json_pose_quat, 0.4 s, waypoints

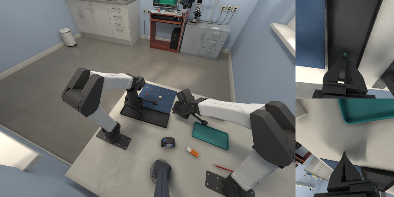R 357 -37 16, 42 27 -87, -91 11 -40, 0. L 266 220 25, 0 -1 -100, -100 2 0, 13. Camera -89 29 641, 59 24 -77, 38 -93 0
{"right": {"position": [0.357, -0.037, 0.016], "rotation": [0.251, -0.664, 0.703, -0.048], "gripper": 0.000}, "left": {"position": [0.266, 0.220, 0.025], "rotation": [0.004, 0.702, -0.712, 0.002], "gripper": 0.013}}

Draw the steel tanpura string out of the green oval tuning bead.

{"left": {"position": [0.266, 0.219, 0.016], "gripper": 0.010}}
